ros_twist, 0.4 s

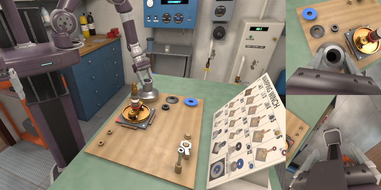R 343 -67 292, 0 0 -100, 0 -100 0, 94. L 198 538 117, 57 6 -82, 11 -99 0, 59. Base. Camera 910 112 548, -74 41 -53, 50 87 -3

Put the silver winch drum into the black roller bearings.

right_twist: {linear: {x: 0.000, y: 0.000, z: 0.000}, angular: {x: 0.00, y: 0.00, z: 0.00}}
right_gripper: {position: 0.094}
left_twist: {linear: {x: 0.000, y: 0.000, z: 0.030}, angular: {x: 0.00, y: 0.00, z: 0.00}}
left_gripper: {position: 0.049}
cmd_vel: {linear: {x: 0.000, y: 0.000}, angular: {z: 0.000}}
